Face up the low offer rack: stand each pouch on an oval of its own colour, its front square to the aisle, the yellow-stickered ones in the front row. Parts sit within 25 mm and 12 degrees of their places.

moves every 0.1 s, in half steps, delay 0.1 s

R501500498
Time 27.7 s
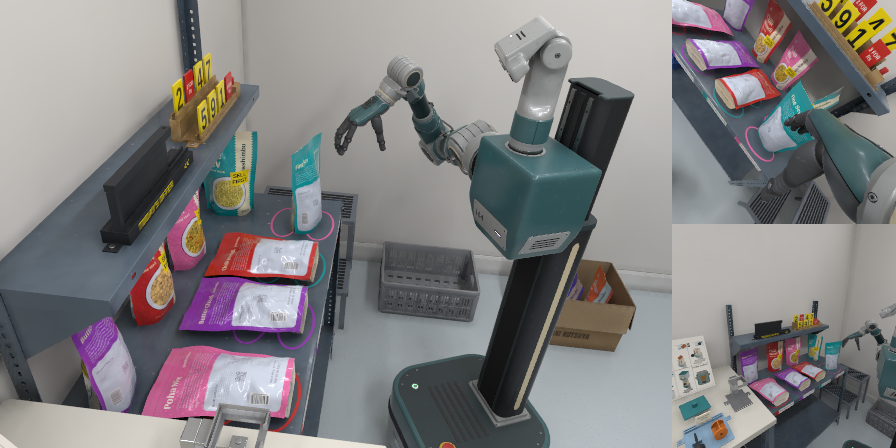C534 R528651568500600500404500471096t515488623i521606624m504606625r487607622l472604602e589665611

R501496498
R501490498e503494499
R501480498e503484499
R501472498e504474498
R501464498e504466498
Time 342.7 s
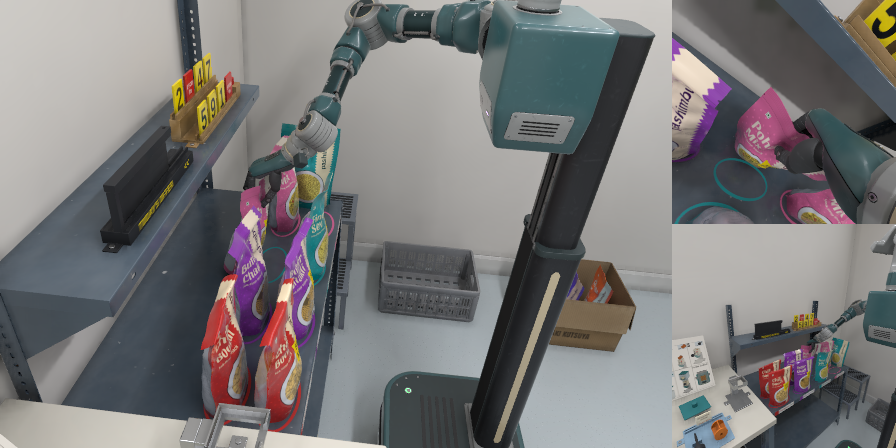C534 R469664515492600500400492506001t519546622i522562628m504562626r487565622l472583609e527572577

R514498497
hold
hold
hold
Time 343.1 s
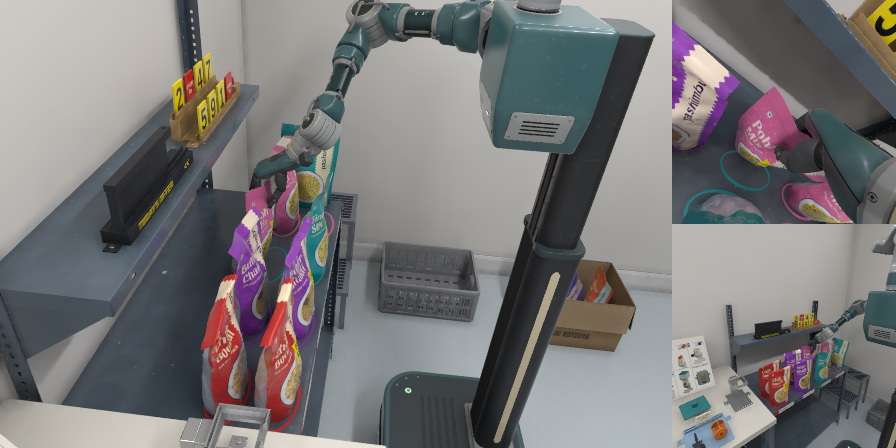C534 R472664515495600500400495505000t520547622i522563628m504562626r487565622l472583609e528572578

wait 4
R491498499t495483503i499498497m500500499r500497500l499484501e494494494
R479498499t494474503i499506497m500506499r500502500l500486500e490492489
R466498498t494467501i499513496m500513499r500509500l501496500
R458498495500498500500t498476500i500518499m500516500r500511500l501510500
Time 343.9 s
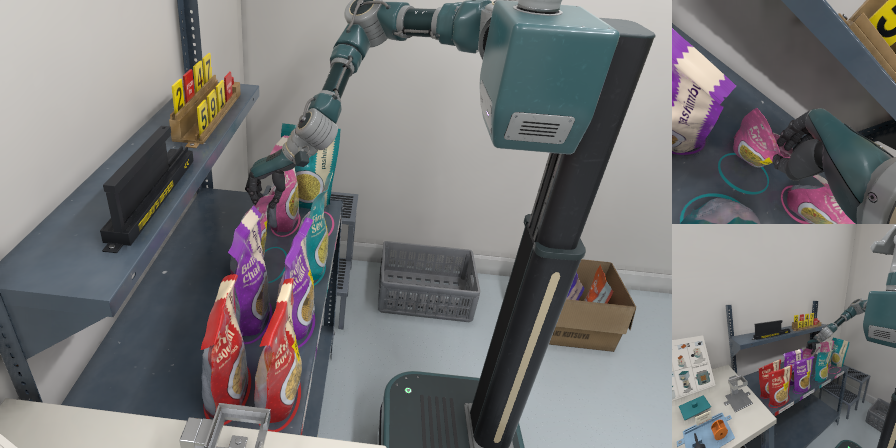C534 R469664515495600500400495505022t515528624i521564625m504565625r487566622l472570609e526571577

R454500498t500485500i500517501m500517500r500516500l501513500
R458502500t502489501i500516502m500516501r500517500l501513500
R472512499t501493500m500511500
R485522498e492514486
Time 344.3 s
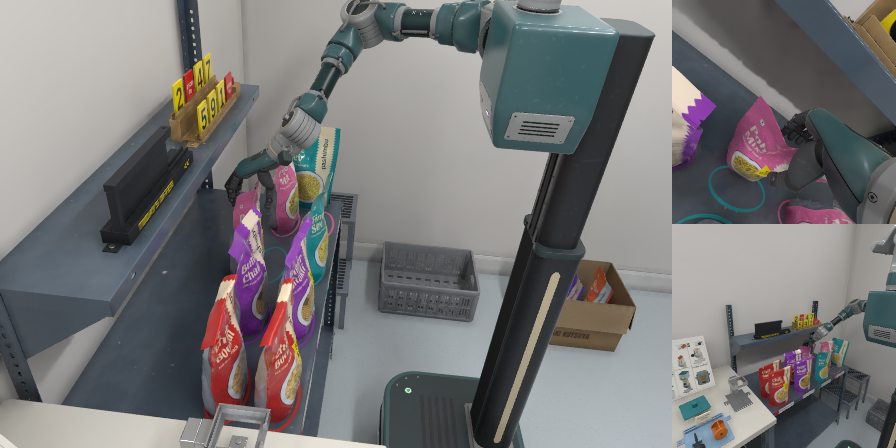C534 R460665515495600500400495504066t515506625i521587626m504586626r487586622l473587610e524571574

R494526499l499503499e492512486
R498524499r500501500l499503499e496512491
R504514498
hold
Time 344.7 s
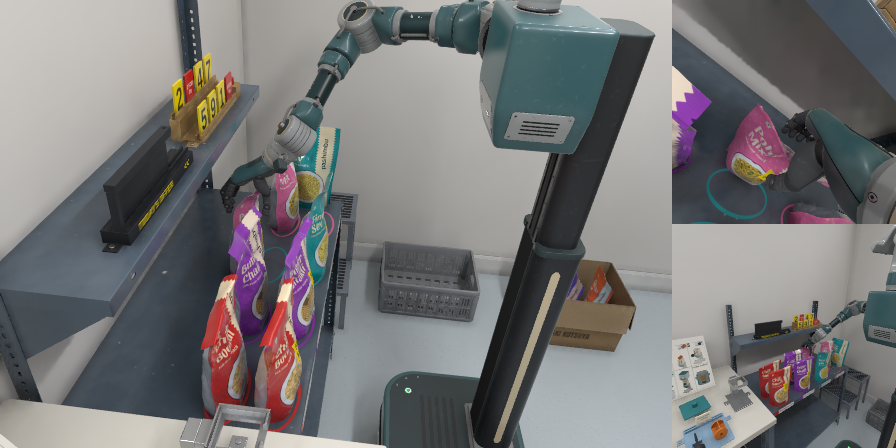C534 R459670515495600500400495504070t515504624i521589626m504590625r487589622l473590609e523573571

hold
R501498498
hold
Rt500513500i500488500m500488500r500489500l497504499
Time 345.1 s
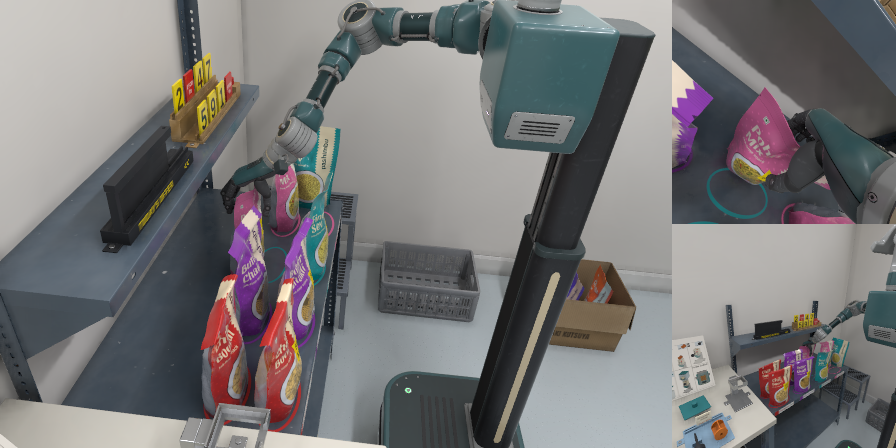C534 R459670515495600500400495504071t515504624i521589626m504590625r487590622l473590609e523574571

Rt500527501i501488501m499491502r499486500
Rt500529499i503493502m499492502r499487500
Rt502530495i502493501m500491501r500488500
Rt504530492i501493501m500489500r501489500
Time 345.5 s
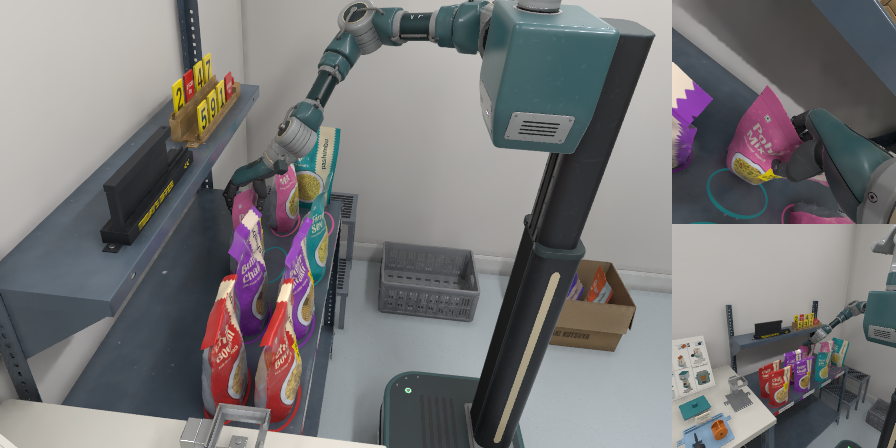C534 R459670515495600500400495504034t515530624i523579627m503580627r486575622l470593608e523574571

Rt504524493i499491501m500489500
Rt503518494i499491500m500488499r501495499
Ri499488499m501488498
Ri499486498m501489497
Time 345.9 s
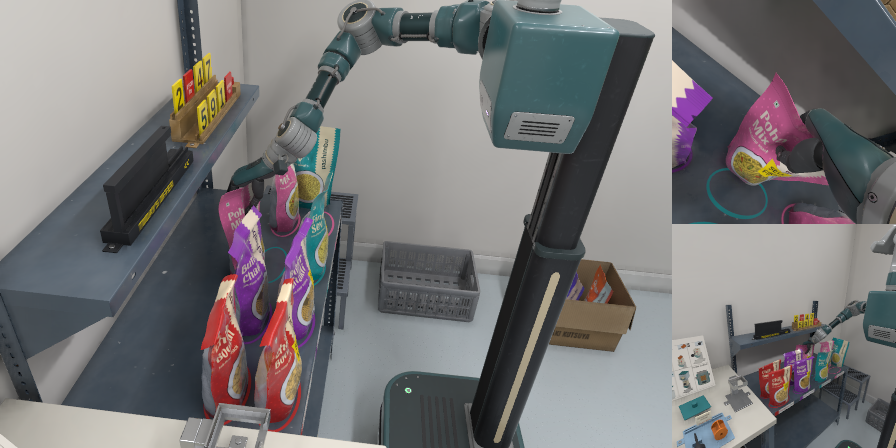C534 R459670515495600500400495504008t518548621i522573628m503569628r487567622l470593608e523574571

Rt501510495i499487498
Ri499487498
Ri499487498
Ri499487497
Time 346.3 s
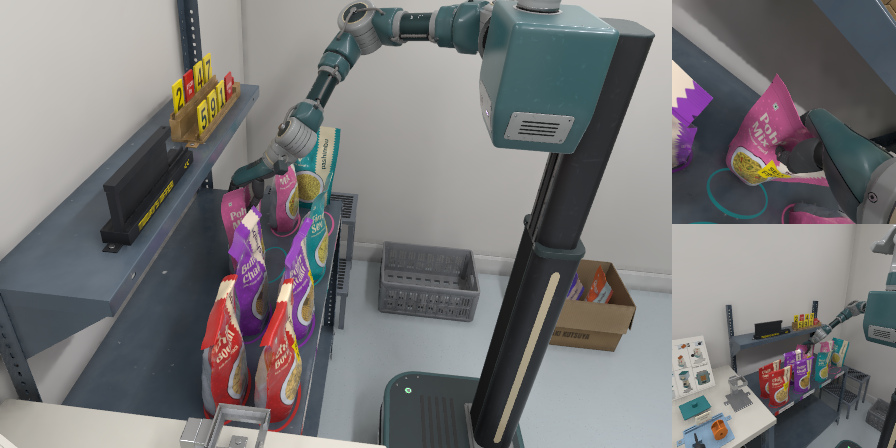C534 R459670515495600500400495504004t518547622i522567628m504564627r488567622l470593608e523574571

hold
Rm500496499
hold
R504496498
R506488499
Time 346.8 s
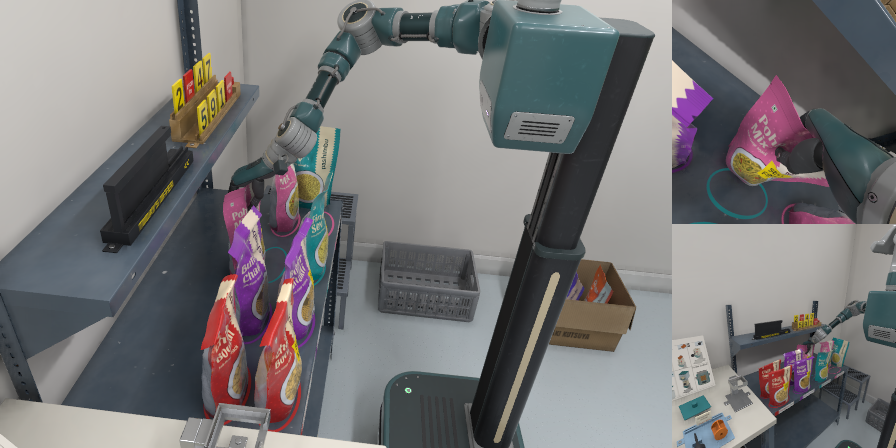C534 R459670515495600500400495504003t517545622i522565628m504563626r488566622l470593608e523574571

R511476497
R521460496
R533448492
R545436492e516460528
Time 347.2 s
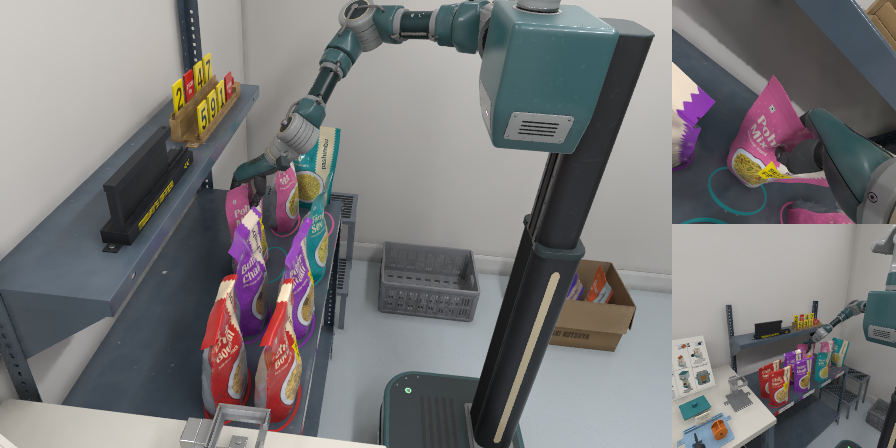C534 R461666515495600500400495504004t518545622i522564628m504562626r488566622l470593608e524572573

R550424491500498500500e517450529
R542404493e521440531
R526384495
R513368498e527420528
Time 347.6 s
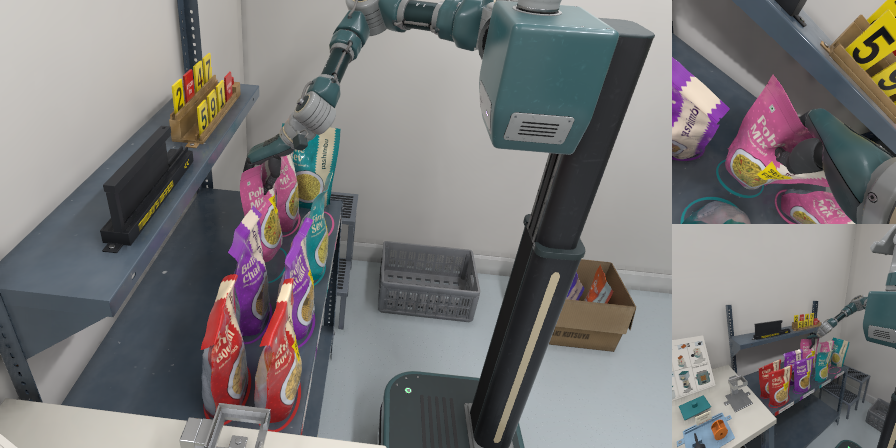C534 R469652514495600500400495504004t518545622i522564628m504562626r488566621l470593608e527563579

R511368505e530418523
R519382523e549428539
R532408548e568448553
R551442581e597476576
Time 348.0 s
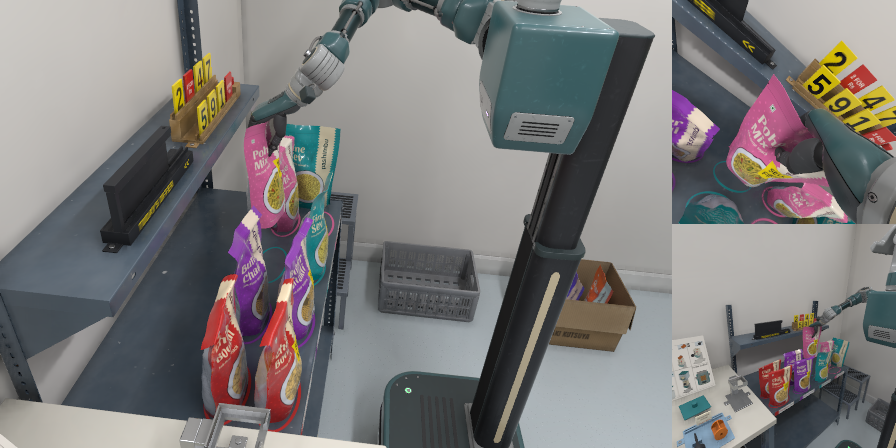C534 R472628516495600501400495503003t518545622i522564628m504562626r488566621l470593608e534548585

R565468601500498500500e619500582
R575484614e647536590
R578488618
R577492620
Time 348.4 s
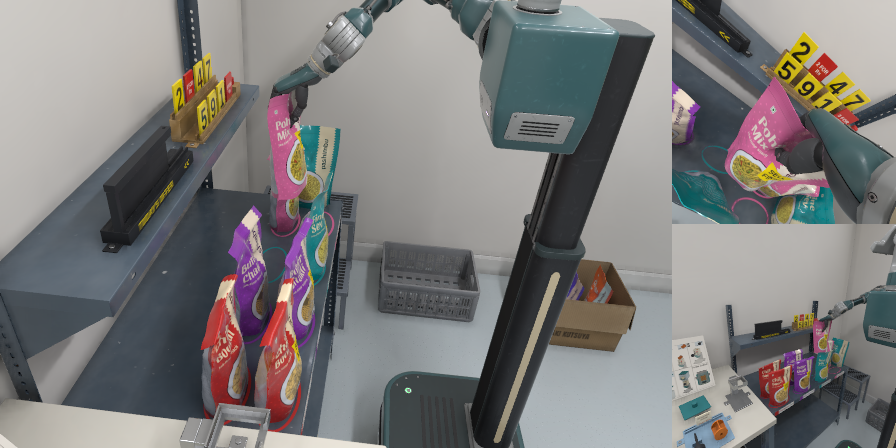C534 R484620535495600500400495503003t518545622i522564628m504562626r488566621l470593608e557547600

R574496616
R567508602
R556524584
R537550555
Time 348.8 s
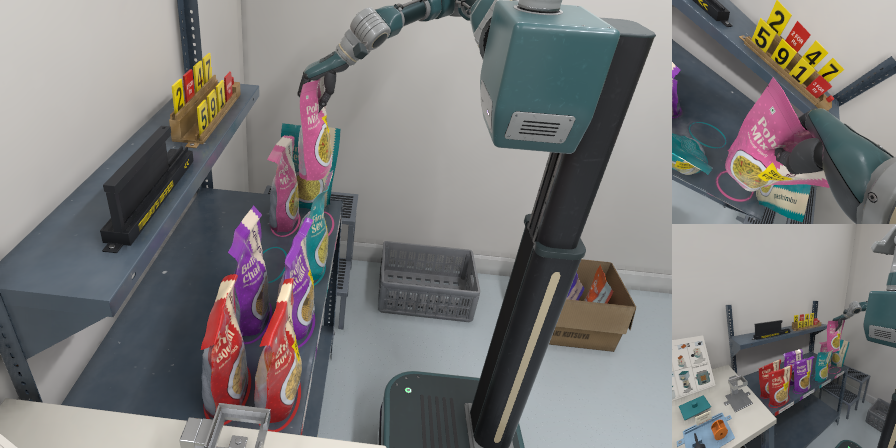C534 R499620558495600500400495503003t518545622i522564628m504562626r488566621l470593608e591560609

R521574531
R509592512503500499500
R503598502
R504598498
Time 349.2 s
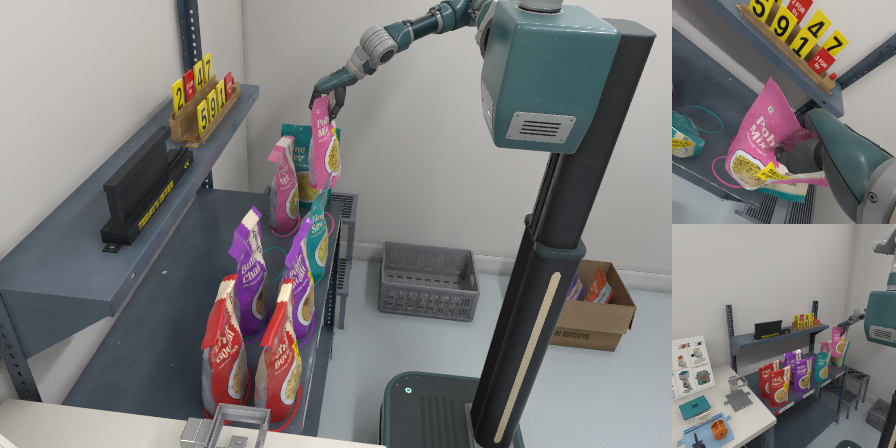C534 R504633566495600500400495503003t518545622i522564628m504562626r488566621l470593608e599563609

R504590498e456504499
R504570498
R504548498
R502522497
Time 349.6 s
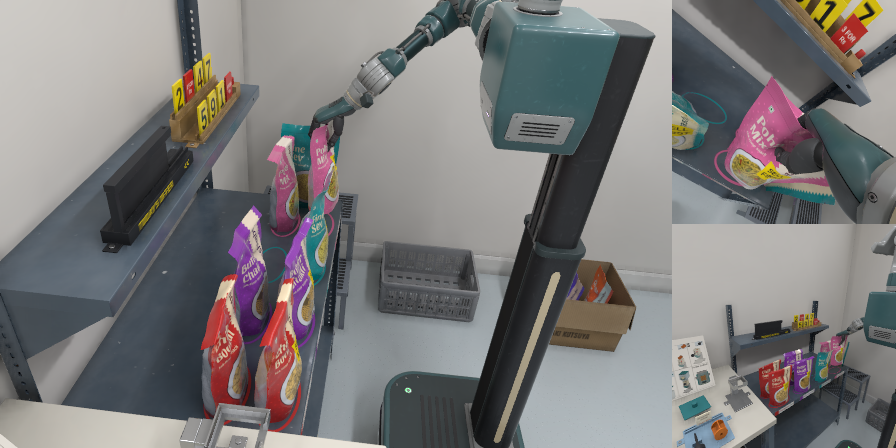C534 R504652566495600500400495502004t518545622i522564628m504562626r488566621l470593608e589563609

hold
hold
hold
hold
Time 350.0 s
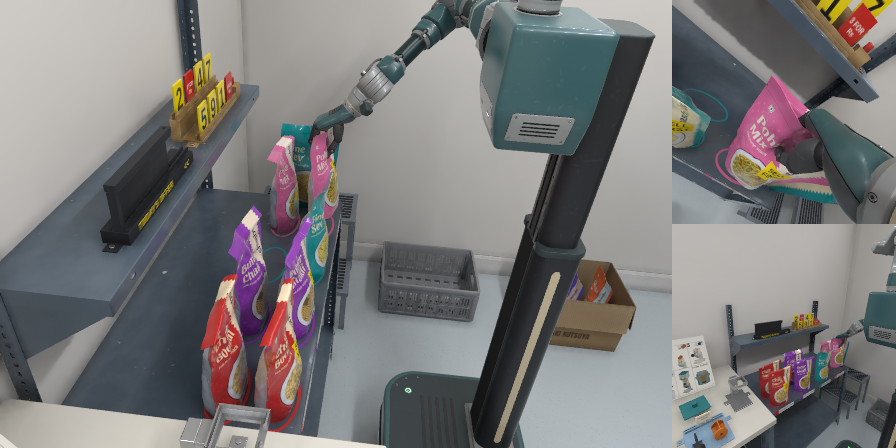C534 R504655566495600500400495503004t518545622i522564628m504562626r488566621l470593608e587564609

hold
hold
hold
hold
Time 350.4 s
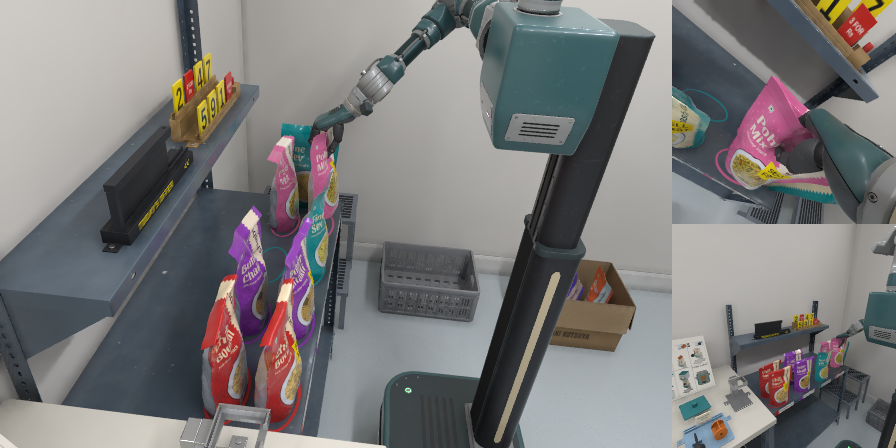C534 R504655566495600500400495503004t518545622i522564628m504562626r488566621l470593608e587564609

hold
hold
hold
hold
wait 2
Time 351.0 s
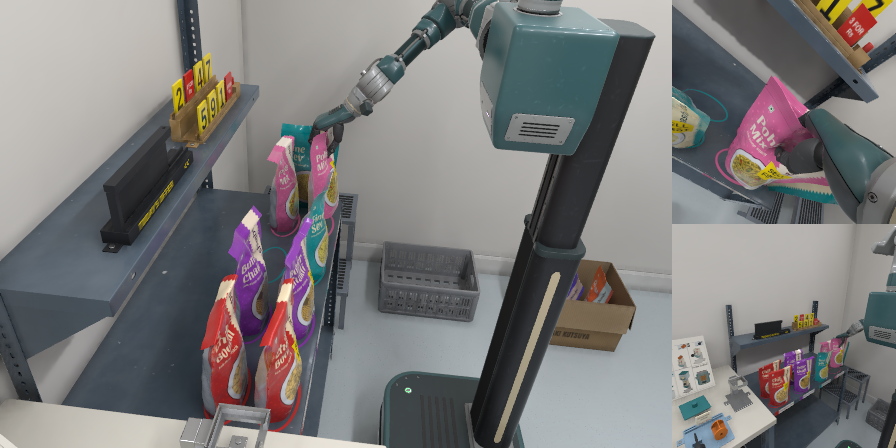C534 R504655566495600500400495503004t518545622i522564628m504562626r488566621l470593608e587564609

hold
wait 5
R501500498
R499508497500494500500
R495516497500484500500
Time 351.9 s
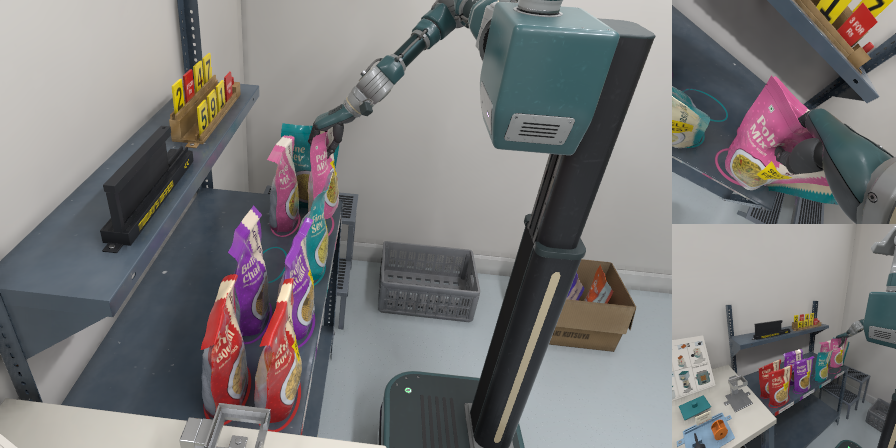C534 R504656566495600500400495502004t518545622i522564628m504562626r488565621l470593608e587564609

R490528496502476501500
R489536495502472501500e477510495
R491538495500476500500e482518496
R495534497500484500500
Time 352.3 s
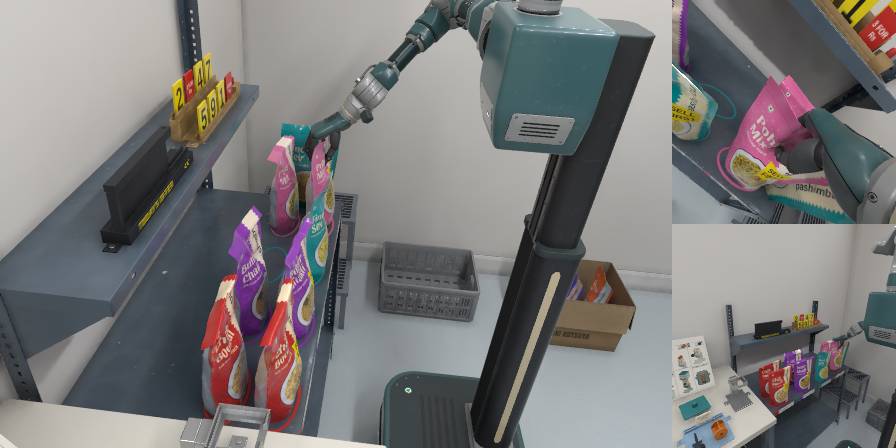C534 R501662566495600500401495486003t518545622i522564628m504562626r488565621l470593608e583564608

R499528497
R501524498
R501522498
R502522497
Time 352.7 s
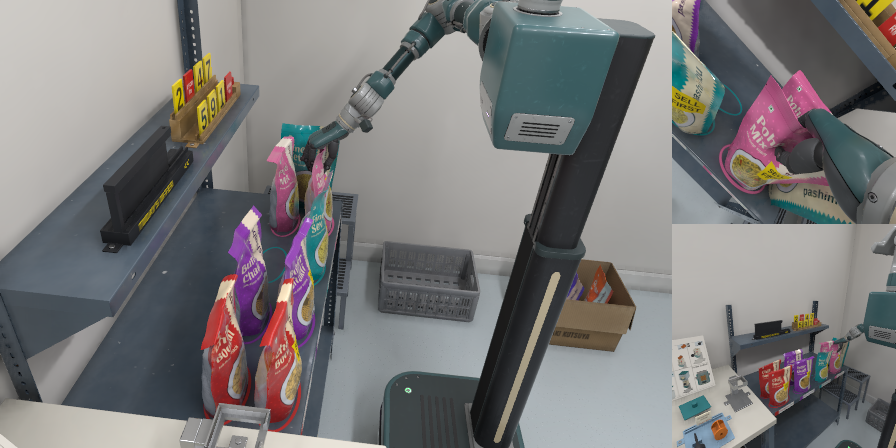C534 R501669566495600499402495481003t518545622i522564628m504562626r488565621l470593608e579568608

R502516497
R501512498
R503506499
hold
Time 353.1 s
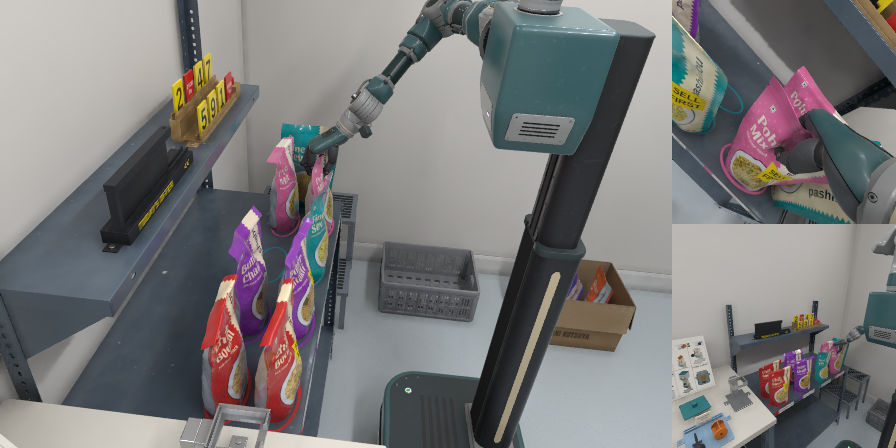C534 R501672566495600499402495481003t519546622i522564628m504562626r488565621l470593608e578570607

hold
hold
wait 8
R509492496t496486503i499496498m500499499r500495500l502476503
R517486496t495477503i499502497m500505499r500501500l503476501
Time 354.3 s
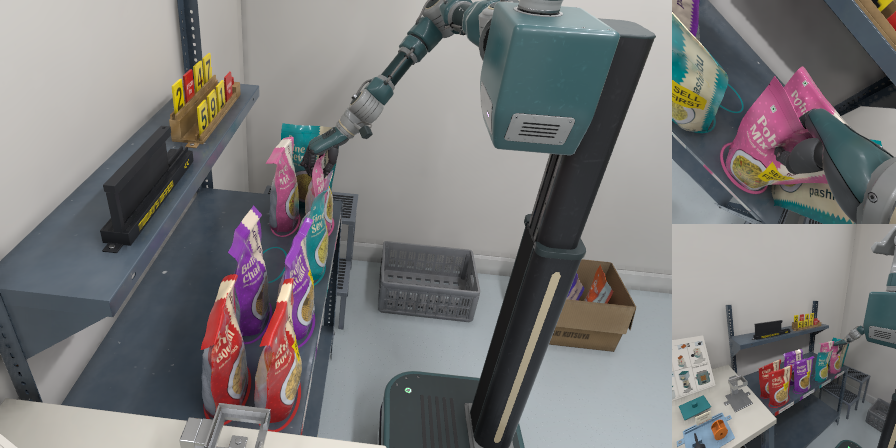C534 R501672566495600499402495481003t519546622i522564628m504562626r488565621l470593608e578570607

R519486495t495470501i499509496m500512498r500508500l502488499
R515492498t497472499i500517498m500515500r500511500l501507498
R509496496500498500500t500483499i500518500m500516500r500515500l500515500
R504496498t501488500i500517502m500516501r500514501l500515500
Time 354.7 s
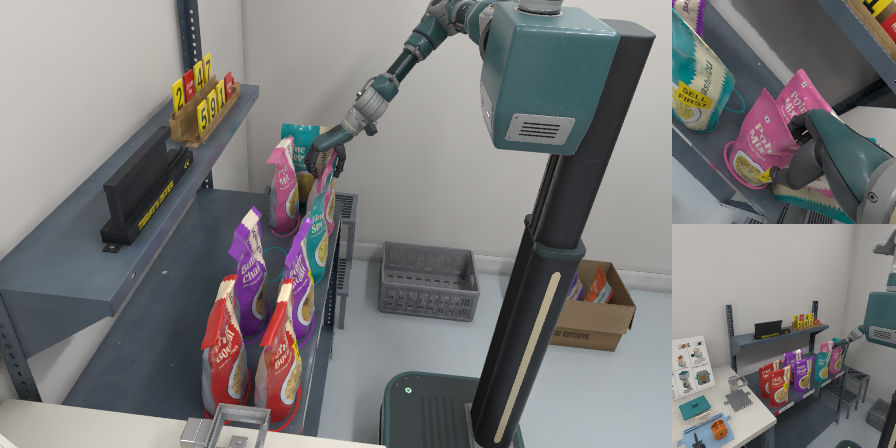C534 R504670565495600499402495481048t513512624i521575624m504575625r488573622l472578609e581569608

R502490497t501489500i500516501m500517500r500517501l500513498
R504482498t501487501i500513501m500517500r500519500l501511496
R503474499i500510500r500514499l500509496
R501472498l499507497
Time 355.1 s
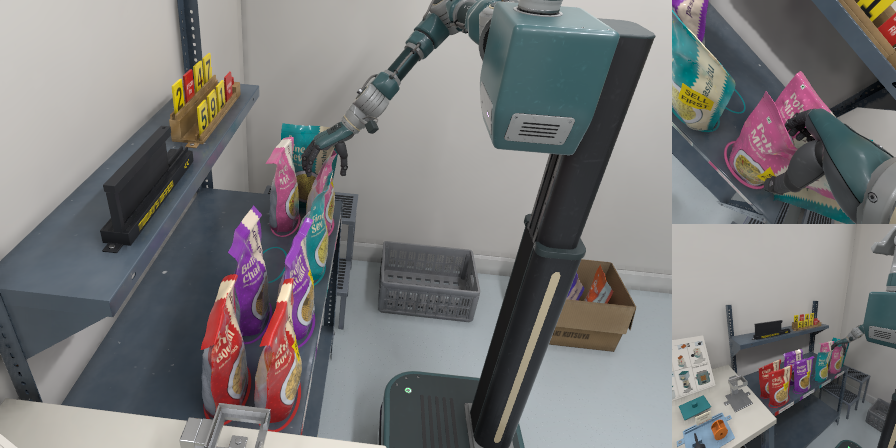C534 R504668565495600499402495481085t515496625i521595626m504597625r488596622l473593608e582568608

R499480497l499505498
Ri500501500
hold
hold
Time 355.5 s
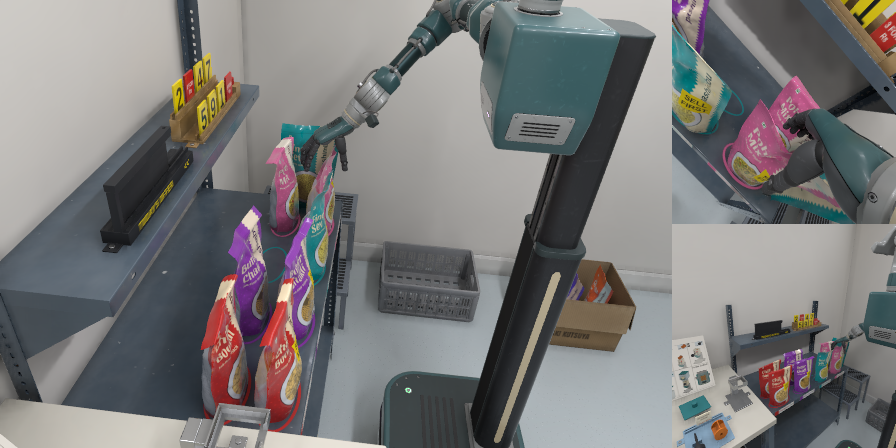C534 R504665565495600499402495481090t515494625i521599626m504599625r488600622l472599605e584566608

hold
hold
hold
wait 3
R501474498500502496500t500503500i500497500m500497500r500498500l500498501
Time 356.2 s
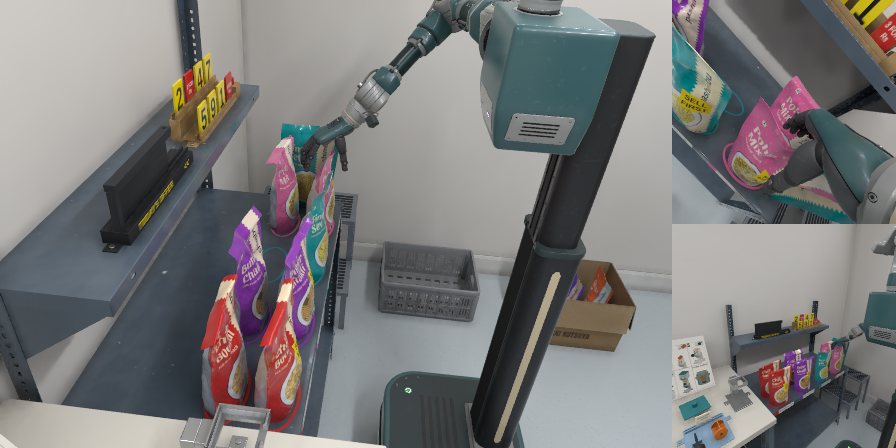C534 R504665565495600499402495481090t515494625i521599626m504599625r488600622l472599605e584566608

R499448497501502491500t500507501i500496501
R497416498503502488500t500499499i500499500
R497404501502506485500t500502500i500498500m500498500
R496408507500516484500t500513501i500493500m500496500
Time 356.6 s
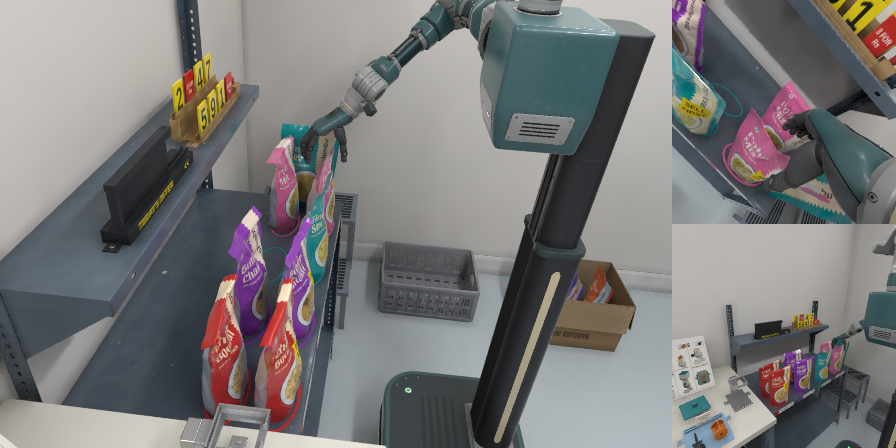C534 R504656566500600500402500482083t515498625i521596626m504597625r488598622l472597606e588564609

R494426517499530486500t500501500i500501500m500499500
R490454531501548491500t500496499i500503499m500502500
R487478544501564498500
R486494550502572501500
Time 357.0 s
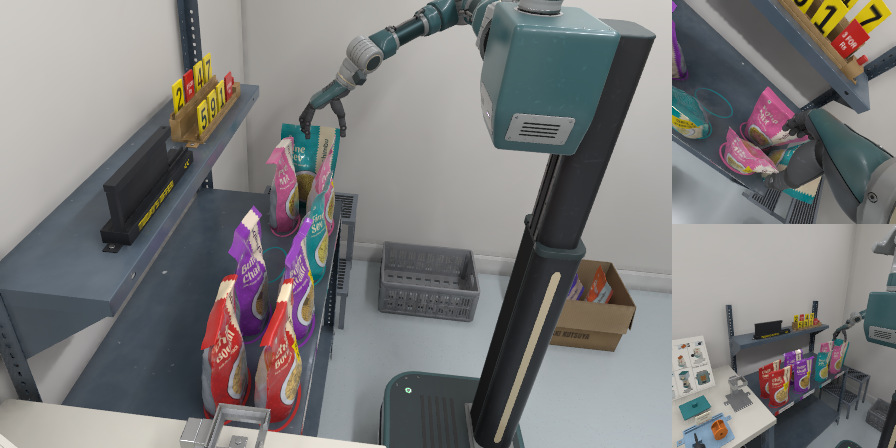C534 R503641570510600499400510501080t515501625i521596626m504595625r488598622l472597606e591563609

R486498550502574501500
R485498552502574501500
R486498550502574501500
R486498550502576501500
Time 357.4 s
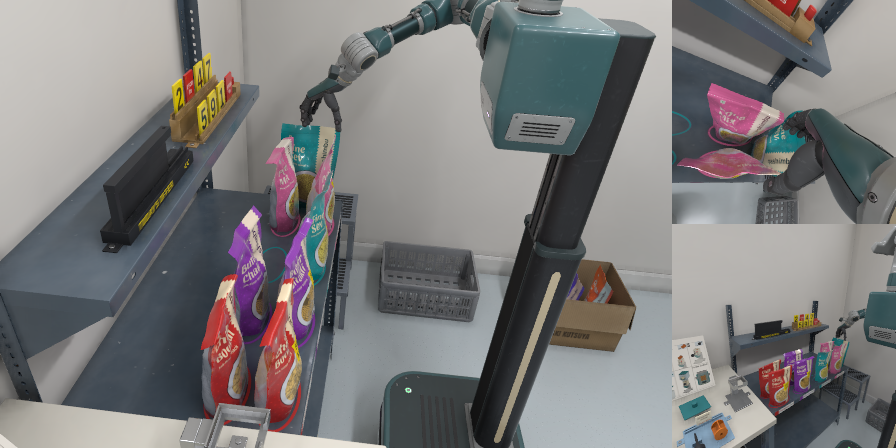C534 R500640580508600496414509550085t515497624i521597625m504597625r488598622l472597606e587562609

R486500550502576501500
R488500551502574501500
R488500551502574501500
R487498548504572500500
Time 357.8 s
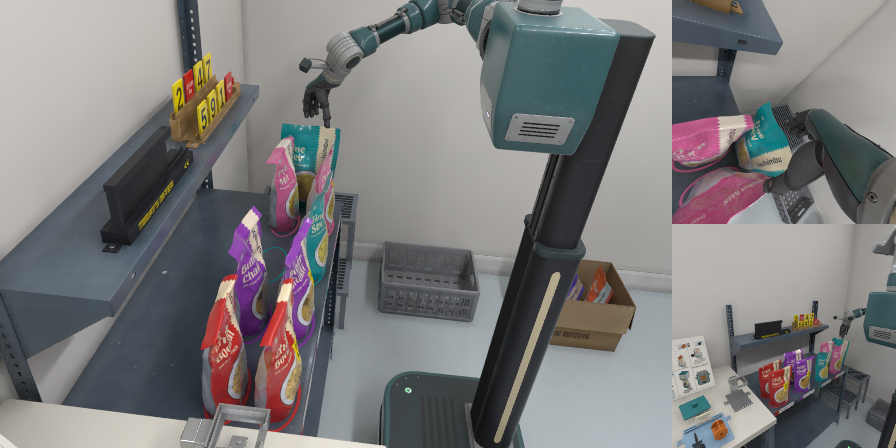C534 R496640591503600493450508586085t515497624i521597625m504597625r488598622l472597606e579562608

R487498544503566499500
R491498534503554499500
R494498525503540499500e469494493
R499498513503522499500
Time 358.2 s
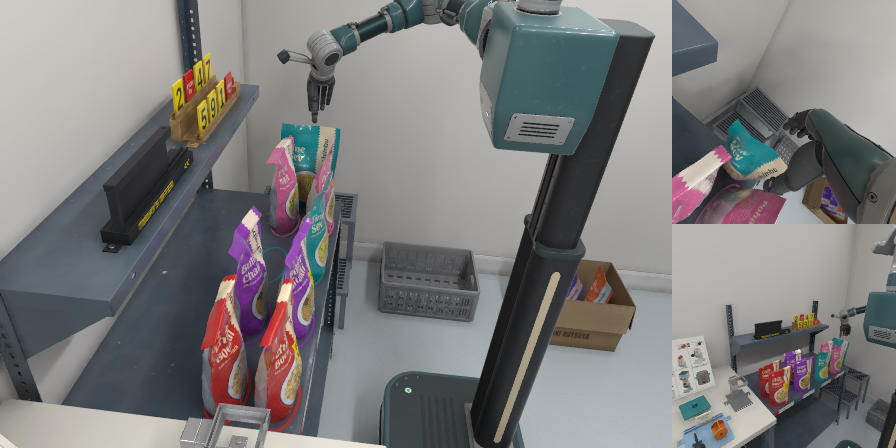C534 R493640600500600494494506600085t515497624i521597625m504597625r488598622l472597606e570563606

hold
hold
R502500497
hold
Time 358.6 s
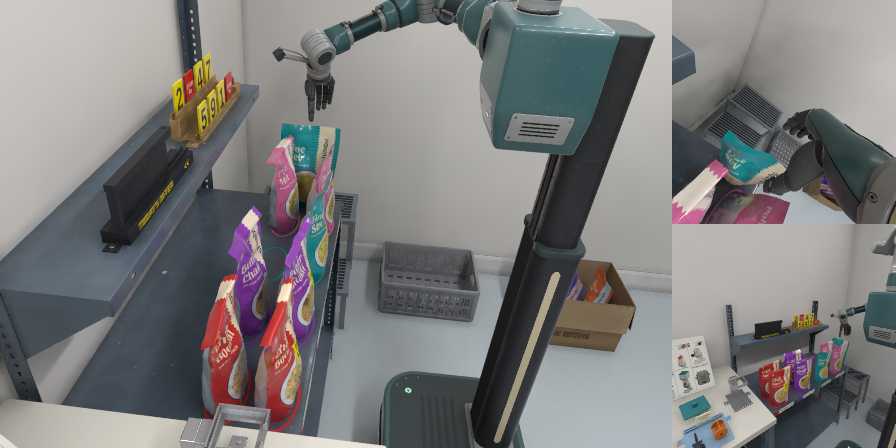C534 R493640602500600495504505600085t515497624i521597625m504597625r488598622l472597606e567562605

hold
R500514496t500502500i500498500m500497500r500497500l500498501
R501534491t500504501i500496501m500498500
R500558488t500502500i500498500m500498500r500498500
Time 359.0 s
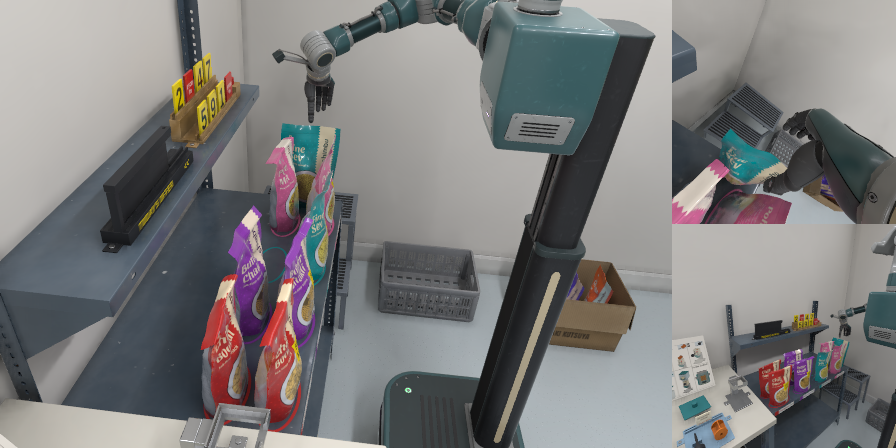C534 R493642602500600495504505600082t515498625i521595625m504595625r488596622l472596606e567562605

R499572486503498499500
R501580487
R501578487
R502572489502500501500e472526485
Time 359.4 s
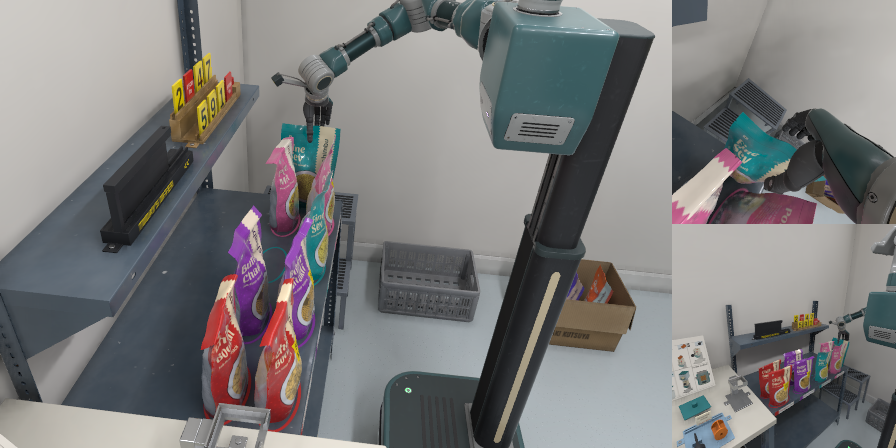C534 R492657600501600496503504600080t515500625i521594625m504595625r488595622l472595607e561567603

R504564490e472522485
R504550490
R502534492
R502516497
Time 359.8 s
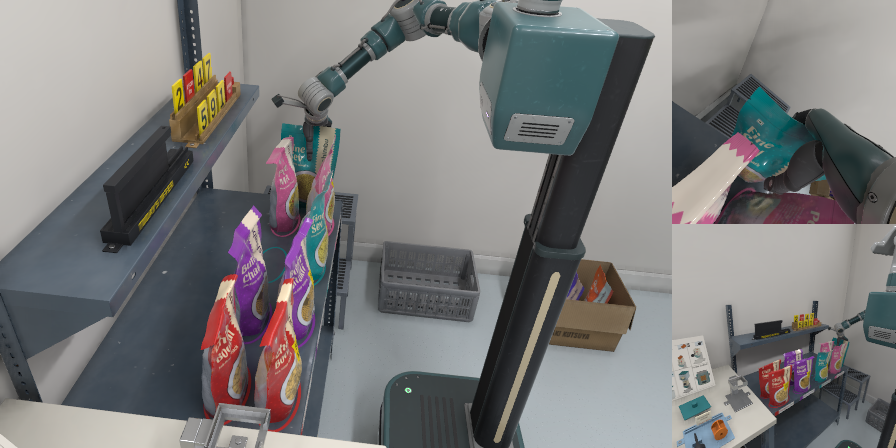C534 R492669598500600496503504600080t515500625i521594625m504595625r488595622l472595607e556571600

hold
hold
R502498497
hold
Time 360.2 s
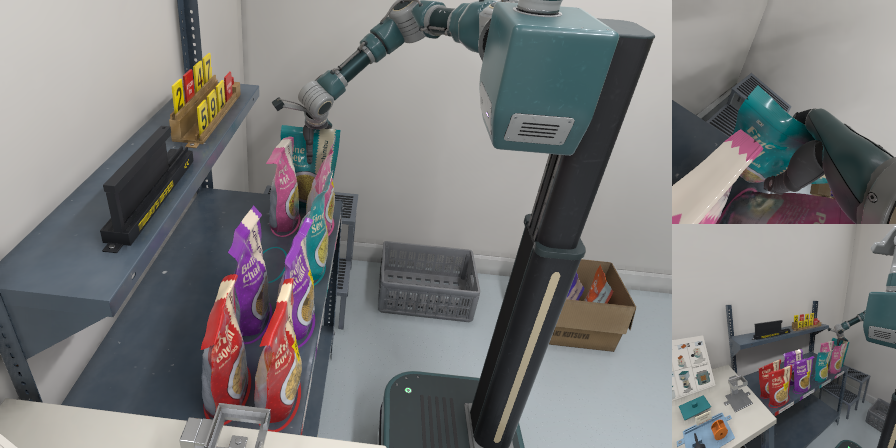C534 R492670598500600496503504600080t515500625i521594625m504595625r488595622l472595607e555572600

Rt500511500i500488500m500488500r500488500l498497501
Rt500527500i501485501m500488501r499484500l498498501
Rt498529500i503493502m499491502r499486500l499497501
Rt501533496i502493502m499491502r499488500l500497501
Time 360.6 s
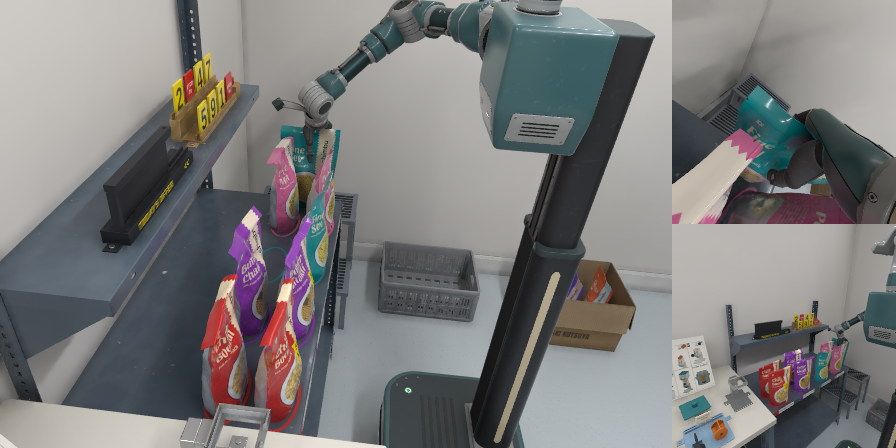C534 R492670598500600496503504600051t515517625i521582626m504584626r487582622l470593608e555572600

Rt503530493i501493501m500490501r500489500
Rt505527492i500492501m501489500r501489500l501497500
Ri499492501m501488499r501492500
Ri499491500m500488498l501497500
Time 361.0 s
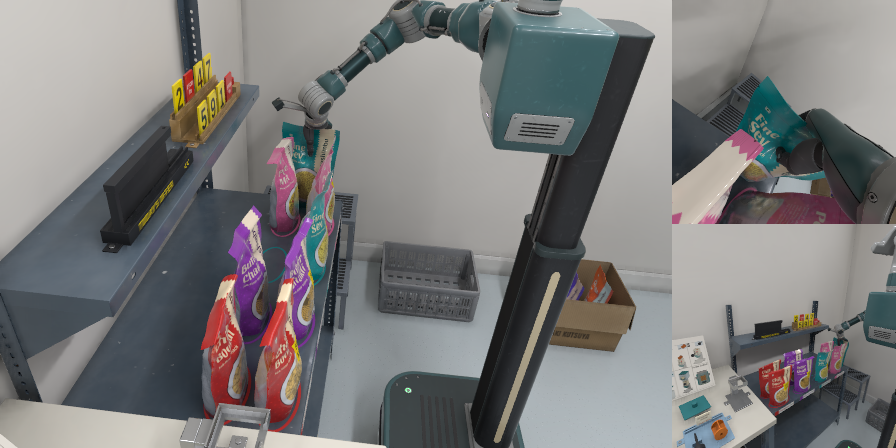C534 R492670598500600496503504600012t518548621i523576628m504574628r487571622l471589609e555572600

Ri499488499m500488498l501495501
Ri499487498m500490498r500497499
Ri499488498
Ri499488498
